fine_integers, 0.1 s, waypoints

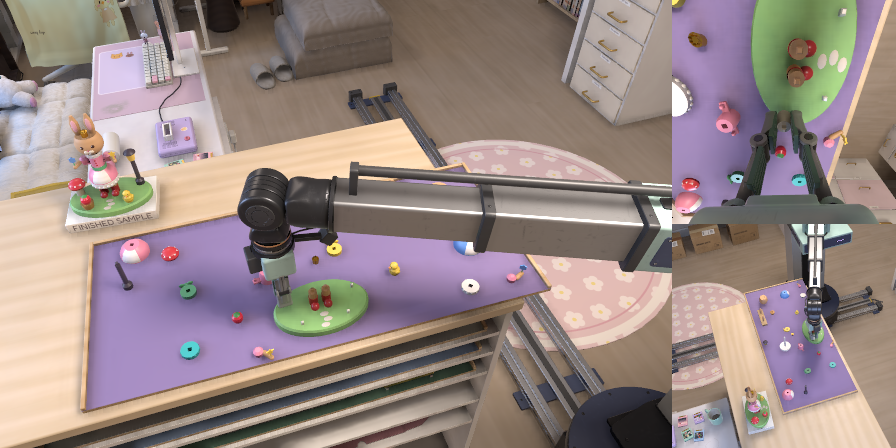R 828 -308 896, -1 0 -100, -5 100 0, 15. Base. Camera 874 295 1669, -17 -68 -71, -96 28 -4
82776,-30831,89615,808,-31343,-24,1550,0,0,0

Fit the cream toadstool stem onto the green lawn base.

82776,-30831,89415,910,-31368,-18,0,-6,0,-6
